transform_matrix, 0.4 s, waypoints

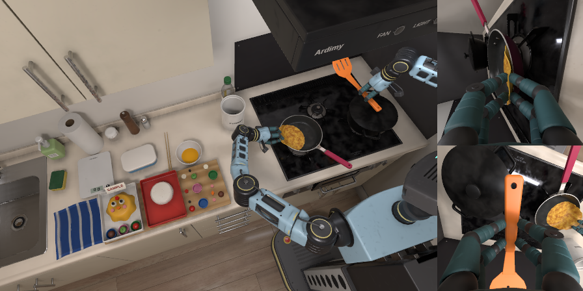R 529 -235 1150, 15 5 -99, -30 96 0, 15, tips 18 -13 130, 19 18 131, -19 15 131, -19 -14 131. L 553 119 943, -7 -88 -47, 4 47 -88, 0, tips 19 4 132, 19 -9 133, -19 -8 132, -19 6 131. Base. Camera 45 521 2061, 44 -9 -89, -29 -95 -5
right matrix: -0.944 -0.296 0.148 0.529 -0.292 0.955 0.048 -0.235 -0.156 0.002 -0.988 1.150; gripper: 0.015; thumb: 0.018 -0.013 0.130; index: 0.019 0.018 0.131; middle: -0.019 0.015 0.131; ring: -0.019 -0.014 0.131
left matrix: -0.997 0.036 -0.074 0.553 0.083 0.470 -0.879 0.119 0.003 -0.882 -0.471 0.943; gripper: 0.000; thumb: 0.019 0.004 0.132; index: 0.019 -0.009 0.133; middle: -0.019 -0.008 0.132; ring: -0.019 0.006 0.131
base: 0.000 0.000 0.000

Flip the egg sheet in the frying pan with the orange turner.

right matrix: -0.944 -0.296 0.149 0.529 -0.292 0.955 0.049 -0.235 -0.156 0.003 -0.988 1.150; gripper: 0.000; thumb: 0.019 0.014 0.115; index: 0.020 -0.024 0.102; middle: -0.018 -0.028 0.099; ring: -0.018 0.026 0.102
left matrix: -0.997 0.036 -0.075 0.553 0.083 0.470 -0.879 0.119 0.003 -0.882 -0.471 0.943; thumb: 0.019 -0.010 0.125; index: 0.019 0.012 0.122; middle: -0.019 0.012 0.122; ring: -0.019 -0.012 0.122
